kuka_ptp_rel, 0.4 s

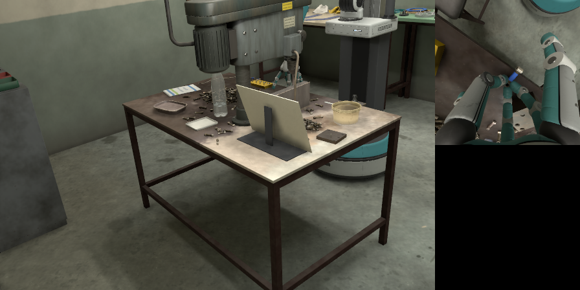R joints -2 52 95 0 33 -71, 619 25 23, 0 0 -100, 29 96 0, 7, tips 0 -11 146, 89 -29 145, 7 9 146, -7 10 146, -90 -29 145. Torso joints 659. Base. Camera 2238 1587 728, -51 -75 -42, -79 60 -9

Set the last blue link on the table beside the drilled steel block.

PTP_REL {A1 0.01, A2 1.07, A3 -0.45, A4 0.00, A5 -0.62, A6 -0.01}
GRIP(0.0)
SET_thumb({thumb_x 0.0, thumb_y -1.6, thumb_z 1.3})
SET_middle({middle_x 1.0, middle_y 2.0, middle_z 2.0})
SET_ring({ring_x -0.5, ring_y 2.2, ring_z 1.0})
